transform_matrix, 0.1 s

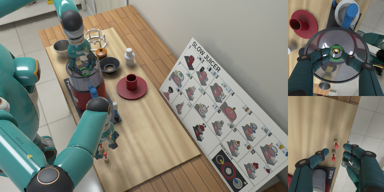R 305 -324 106, -4 -1 -100, -97 -25 5, 36, tips 0 -27 145, 12 26 147, -12 26 147. L 355 -7 211, 1 0 -100, -97 -26 -1, 28, tips 0 22 144, 12 -23 146, -12 -23 146. Base. Camera 217 -823 1007, 28 56 -78, 89 -45 0
right matrix: 0.249 -0.968 -0.043 0.305 -0.969 -0.248 -0.015 -0.324 0.004 0.046 -0.999 0.106; gripper: 0.036; thumb: 0.000 -0.027 0.145; index: 0.012 0.026 0.147; middle: -0.012 0.026 0.147
left matrix: 0.257 -0.966 0.012 0.355 -0.966 -0.257 0.004 -0.007 -0.001 -0.013 -1.000 0.211; gripper: 0.028; thumb: 0.000 0.022 0.144; index: 0.012 -0.023 0.146; middle: -0.012 -0.023 0.146
base: 0.000 0.000 0.000

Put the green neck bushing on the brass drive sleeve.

right matrix: 0.249 -0.968 -0.044 0.305 -0.969 -0.248 -0.015 -0.324 0.004 0.046 -0.999 0.106; thumb: 0.000 -0.027 0.146; middle: -0.012 0.027 0.147
left matrix: 0.258 -0.966 0.020 0.355 -0.966 -0.258 0.000 -0.007 0.005 -0.019 -1.000 0.211; gripper: 0.013; thumb: 0.000 0.008 0.139; index: 0.012 -0.012 0.142; middle: -0.012 -0.012 0.142
